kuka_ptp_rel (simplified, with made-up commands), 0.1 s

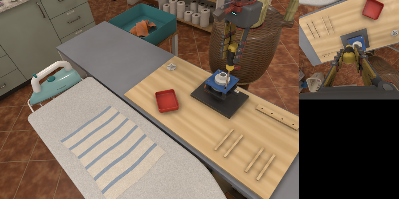R joints 1 5 20 90 0 65 -146, 580 -4 291, -1 0 -100, -58 -82 0, 31. Torso joints 247. Camera 1192 33 747, -56 -35 -75, -41 90 -12

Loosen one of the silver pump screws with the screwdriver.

PTP_REL {A1 -0.18, A2 -0.01, A3 0.03, A4 -0.01, A5 -0.47, A6 0.03, A7 12.50}
GRIP(21.7)
